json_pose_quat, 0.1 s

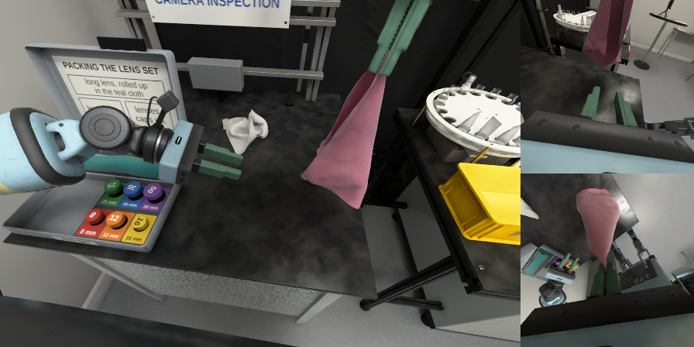R 493 -99 348, -33 19 -93, -48 -88 -1, 2. L 471 97 157, 10 -92 -37, -99 -11 -1, 27. Base. Head 8 50. Camera 205 11 462, 64 9 -77, 14 -99 0
{"right": {"position": [0.493, -0.099, 0.348], "rotation": [0.051, -0.951, 0.242, 0.184], "gripper": 0.002}, "left": {"position": [0.471, 0.097, 0.157], "rotation": [0.372, 0.615, -0.555, 0.419], "gripper": 0.027}, "base": [0.000, 0.000, 0.000], "head": [0.140, 0.872]}

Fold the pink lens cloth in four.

{"right": {"position": [0.494, -0.099, 0.348], "rotation": [0.080, -0.925, 0.313, 0.199], "gripper": 0.000}}
